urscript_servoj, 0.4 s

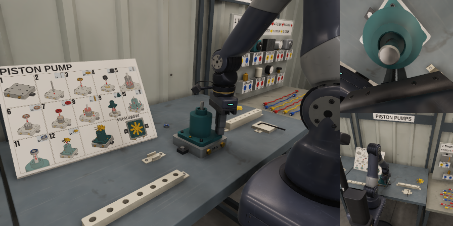R joints 7 24 118 0 38 113, 361 -38 55, 0 0 -100, 86 -51 0, 8. Torso joints 524. Base. Camera -19 519 352, 70 -62 -34, -66 -75 1
servoj([0.1285, 0.4242, 2.0603, 0.0047, 0.6602, 1.9790])
rq_move(236)
set_torso([0.524])
set_base([0.000, 0.000, 0.0000])

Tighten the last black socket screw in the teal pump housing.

servoj([0.1197, 0.4228, 2.0640, 0.0070, 0.6575, 2.7880])
rq_move(255)
set_base([0.000, 0.000, -0.0002])
